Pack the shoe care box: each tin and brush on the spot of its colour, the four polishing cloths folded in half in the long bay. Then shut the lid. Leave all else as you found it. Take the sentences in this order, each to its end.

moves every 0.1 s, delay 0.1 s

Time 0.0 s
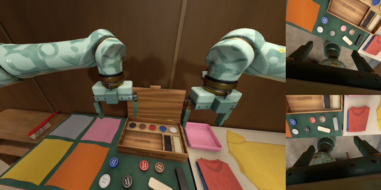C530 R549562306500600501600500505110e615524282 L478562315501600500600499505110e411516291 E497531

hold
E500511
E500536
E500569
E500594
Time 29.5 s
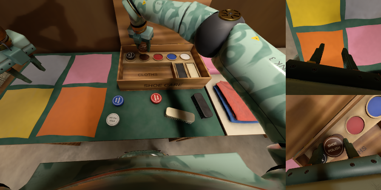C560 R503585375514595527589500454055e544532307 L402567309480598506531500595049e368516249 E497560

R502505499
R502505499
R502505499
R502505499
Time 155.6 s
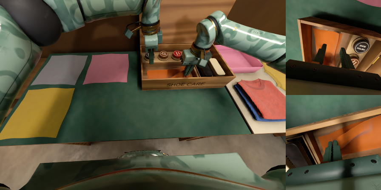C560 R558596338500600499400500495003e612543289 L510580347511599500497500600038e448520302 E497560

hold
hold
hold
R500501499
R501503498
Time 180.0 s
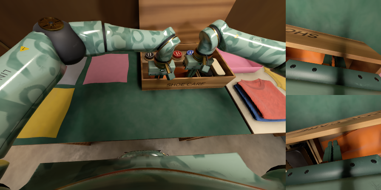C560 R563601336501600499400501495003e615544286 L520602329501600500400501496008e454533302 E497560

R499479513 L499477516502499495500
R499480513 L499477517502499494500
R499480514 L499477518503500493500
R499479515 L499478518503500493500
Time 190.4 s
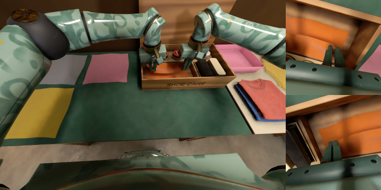C560 R558595345501600499400501495003e607540293 L513594343511599507401512495008e445530303 E497560

R501505489 L501506487496500505500
R501505489 L502505488497500506500
R502505490 L501505489497500505500
R501504492 L501505489497501504500
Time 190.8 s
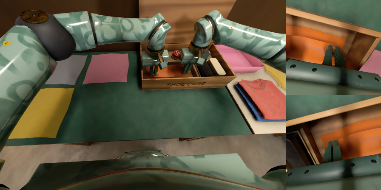C560 R558597340501600499400501495003e610542291 L514597338504600503400504495008e449530303 E497560

R500503494 L500504492498500503500
R500501496 L501502495499500502500
hold
hold
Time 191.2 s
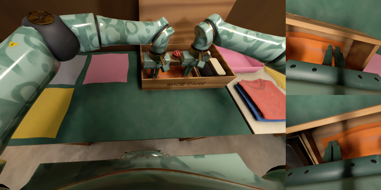C560 R558599338501600499400501495003e611543290 L514599335500600500400500495008e452530302 E497560

R500500499
hold
R500500499500500500540 L499500499500500500540
R500499500500500500540 L499500499500500500540
R500499500500500500540 L500499499500500500537
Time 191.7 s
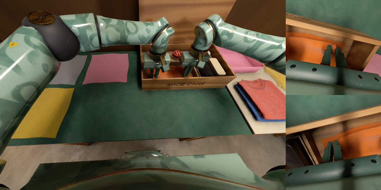C560 R558599338501600499400501495020e611543290 L514599335500600500400500495029e452530302 E497560

R500499499500500500515
hold
hold
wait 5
R500497500 L499497500
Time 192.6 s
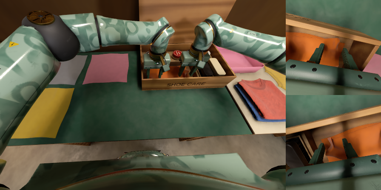C560 R558599338501600499400501495050e611543290 L514599335500600500400500495050e452530302 E497560

R500493500 L499494500
R500488500 L499488500
R501483499 L499483499
R501477499 L499477499
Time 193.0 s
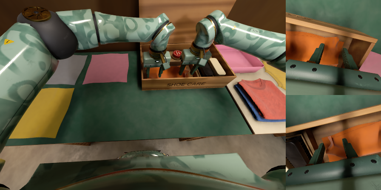C560 R559596338501600499400501495050e611542290 L514596335500600500400500495050e452529302 E497560

R501474500 L499474499
R501475500 L499475500
R501479500 L498480500
R501486500 L499486500500500501500
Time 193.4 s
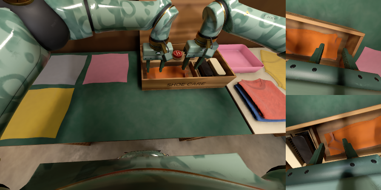C560 R559586338501600499400501495050e612537290 L514586335500600500400500495050e451523302 E497560

R500491500 L499491499
R500495499 L500496499
hold
hold
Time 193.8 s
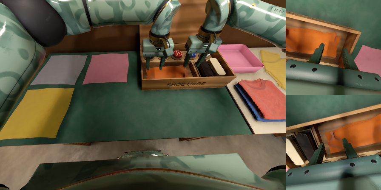C560 R559582338501600499400501495050e612534290 L513583335499600500400499495050e451520301 E497560

L500499499
R500500500500500500495 L500500499500500500495
R500502499 L499502499
R500505498500500500485 L499505498500500500485
R501510497 L498510497
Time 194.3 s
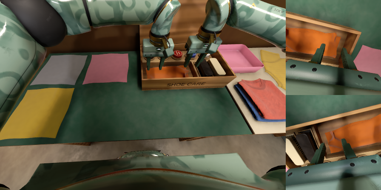C560 R559583338501600499400501495045e612535290 L513583335499600500400499495045e451521301 E497560

R501516497501500500479 L498515495500500500479
R501521496 L497521494
R501524495500500500492 L497524494500500500491
R501526495 L497526494
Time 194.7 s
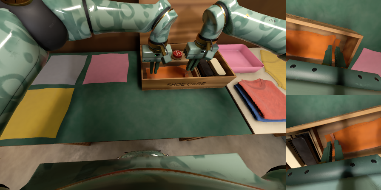C560 R560589337501600500400501495009e613538289 L513589333499600500400499495009e449524302 E497560

R501526496 L499526496
R501523498e501515496 L499523498
R500519499e499514497 L500519499
R500513500 L500513499501500499500
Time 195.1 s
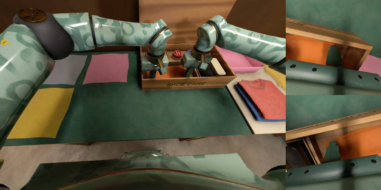C560 R560600336501600499400501495000e613544288 L512600332499600499400499495000e449530303 E497560

R500509499 L500509499
hold
hold
L500499499
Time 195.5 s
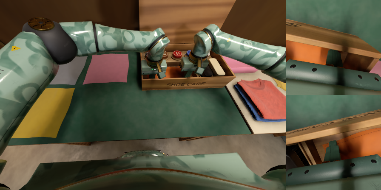C560 R560605336501600499400501495000e613547288 L512605332500600500400500495000e449533303 E497560

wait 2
R500497500 L500497499
R500493500 L500493499
R500487500 L500487500
R500483500 L500483501
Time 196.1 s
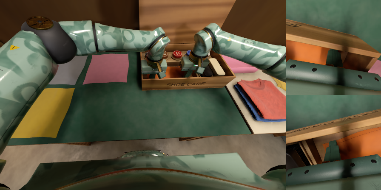C560 R560604336501600499400501495000e613547288 L512604332500600500400500495000e448533303 E497560

R501480506 L499480507
R503481513 L498481514
R503487516 L498487522
R503494515 L498495527
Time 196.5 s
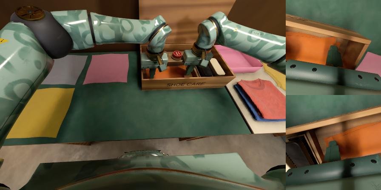C560 R561596339501600499400501495000e612543289 L511597335500600500400500495000e449528303 E497560

R503499514 L497498529
R504500515 L497500528
R504507515 L498508523500500500500
R504515514 L499516517
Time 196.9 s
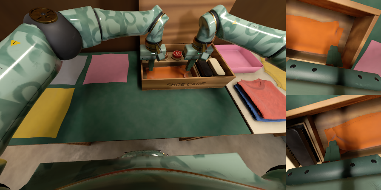C560 R562595345501600499400501495000e609542292 L510595347500600500400500495000e455530302 E497560

R502520508 L499520509
R500518502 L500519503
R500513499 L500514500
R500508500 L500508499
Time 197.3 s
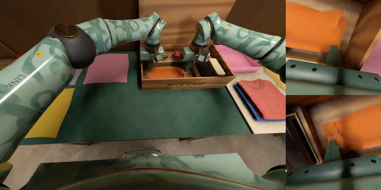C560 R563602349501600499400501495000e607545293 L510603351500600499400500495000e461536301 E497560

R500504500
hold
hold
hold
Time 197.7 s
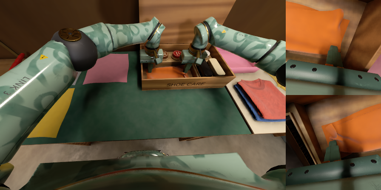C560 R563605349501600499400501495000e607546293 L510605351500600500400500495000e461537301 E497560

L500500500
L500499500
R500495499 L500495499
R500489499500500500510 L500489498500500500510
R500480499500500500507 L499480498500500500507
R501471499500500500505 L499472497500501500500
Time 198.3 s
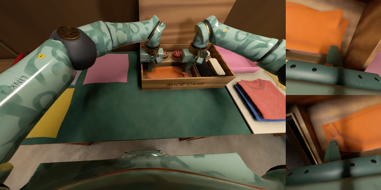C560 R563603349501600499400501495006e607545293 L510603351500600500400500495008e460536301 E497560

R501463499500497500500 L499464496500503500500
R501461498500494501500 L499461495500506500509
R500472498500489501500 L498471496501511500500
R500486498501485501504 L498486496501515499500
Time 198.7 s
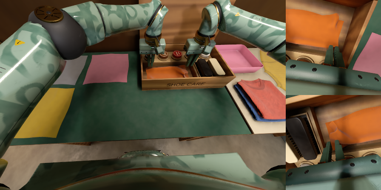C560 R564589349500600500400500491011e608538293 L510589350500600500400500500013e457527301 E497560

R500495498501482501500 L499495497500517499500
R500496498501482501500 L500496497500518499504
R500495498501482501500 L500495496501518499500
R500495498501483501504 L499495496501518499500
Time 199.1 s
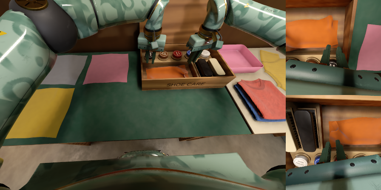C560 R564585348499600501405499468015e610535292 L509585349501600501403501523017e455524301 E497560

R500495498500483501500 L499495497501518499500
R500496498500482501500 L499496497501517499504
R500496498501482502500 L499496497501517499500
R500495498501483502504 L499495497500518499500
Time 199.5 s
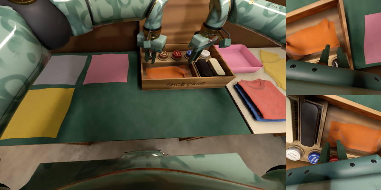C560 R564584348497600501418498442019e611533291 L509584347503600502413501550021e451522302 E497560

R500495498501483501500 L500495496500518499500
R500495498501482501500 L499495496501517499504
R500495498501482501500 L499496496501517498500
R500495498500483501504 L499495496501518498500
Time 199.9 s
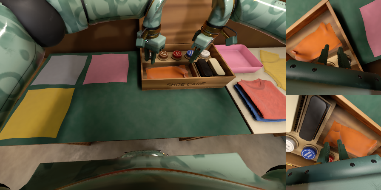C560 R564582347495600502433498425023e611532290 L509582346504600502427502568025e449521302 E497560

R500496498500483501500 L499496496501518499500
R500496498501483501500 L499495497501517499503
R500495497501482502500 L499495497500517499500
R500495497501482502503 L499495497500517499500
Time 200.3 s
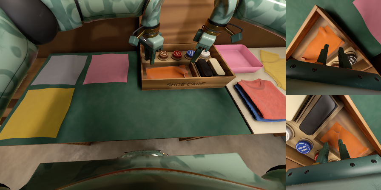C560 R564580347494600501454498411027e612531290 L508580345507600502446502584028e447519302 E497560

R500495498501483501500 L499496496501518499500
R500495498501483501500 L500496496501518499504
R500495498500483501500 L499496496501517499500
R500496498500483501504 L499495496501516499500
